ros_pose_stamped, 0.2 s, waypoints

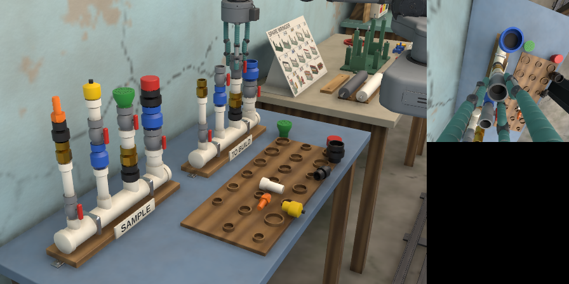R 676 -125 1053, 0 0 -100, -50 -86 0, 42. Base. Camera -55 1245 1504, 46 -78 -43, -86 -51 0
pose: {position: {x: 0.6755, y: -0.1254, z: 1.0530}, orientation: {x: 0.966, y: -0.260, z: -0.002, w: 0.001}}
gripper: {position: 0.0419}
base: {forward: 0.0000, left: 0.0000, turn_left: 0.000}

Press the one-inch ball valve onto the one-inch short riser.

pose: {position: {x: 0.6755, y: -0.1254, z: 1.0430}, orientation: {x: 0.966, y: -0.260, z: -0.001, w: 0.001}}
gripper: {position: 0.0329}
base: {forward: 0.0000, left: 0.0001, turn_left: 0.000}
